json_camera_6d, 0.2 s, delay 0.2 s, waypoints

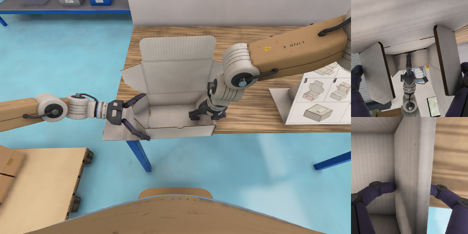R 115 9 619, -8 35 93, 100 0 8, 37, tips 0 -29 130, 0 25 129. L -98 -3 586, 92 12 36, -3 -93 38, 126, tips 0 91 135, 0 -85 139. Base. Head 0 57. Camera 537, 0 -54 -84
{"right": {"position": [0.115, 0.009, 0.619], "rotation": [-0.029, -0.936, 0.352, 0.997, 0.000, 0.083], "gripper": 0.037, "thumb": [0.000, -0.029, 0.130], "index": [0.000, 0.025, 0.129]}, "left": {"position": [-0.098, -0.003, 0.586], "rotation": [-0.379, 0.360, 0.852, -0.026, -0.925, 0.379], "gripper": 0.126, "thumb": [0.000, 0.091, 0.135], "index": [0.000, -0.085, 0.139]}, "base": [0.000, 0.000, 0.000], "head": [0.001, 1.002]}

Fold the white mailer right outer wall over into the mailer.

{"right": {"position": [0.121, 0.010, 0.621], "rotation": [-0.029, -0.936, 0.351, 0.997, 0.000, 0.083], "gripper": 0.013, "thumb": [0.000, -0.021, 0.128], "index": [0.000, 0.017, 0.127]}, "left": {"position": [-0.098, -0.003, 0.586], "rotation": [-0.380, 0.359, 0.853, -0.026, -0.925, 0.378], "gripper": 0.126, "thumb": [0.000, 0.092, 0.134], "index": [0.000, -0.085, 0.140]}, "base": [0.000, 0.000, 0.000], "head": [0.002, 1.001]}
